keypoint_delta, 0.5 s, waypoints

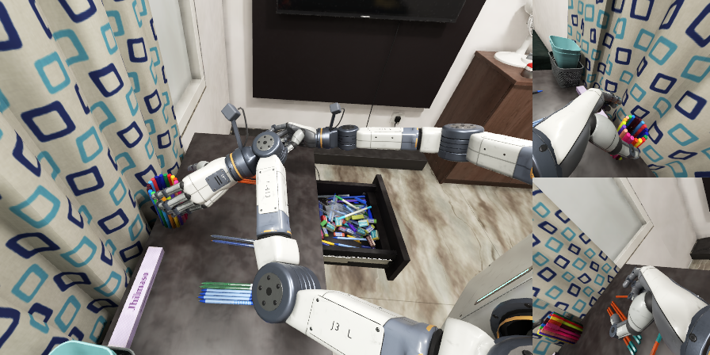R 28 484 623, -87 24 -42, -42 5 90, 37, tips 15 11 113, 15 83 114, 7 43 75, -10 40 66, -21 39 60. L -184 425 401, -74 53 41, 49 1 87, 91, tips 15 6 124, 21 -100 125, 4 -100 125, -13 -101 122, -28 -100 105. Camera 591, 2 71 70, 100 -3 0

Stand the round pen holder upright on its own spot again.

R500500500498501504502500496t500500500i500500500m500500500r500500500l500500500 L547436475503501504498501496t500500500i500499500m500500500r500500500l500499500
